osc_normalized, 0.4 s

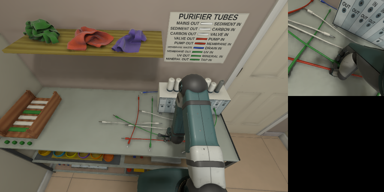R 429 34 799, -10 25 -96, 93 -31 -18, 4, tips 18 33 105, 18 61 106, 7 44 72. Base. Head 2 48. Camera 18 176 1710, 67 2 -74, 4 -100 0

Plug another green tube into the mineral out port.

[0.137, -0.034, -0.002, -0.443, -0.112, 0.806, 0.99, 0.000, 0.013, -0.002, -0.002, -0.012, 0.001, 0.000, 0.000, -0.016, 0.000, 0.000, 0.000, 0.000, 0.000]
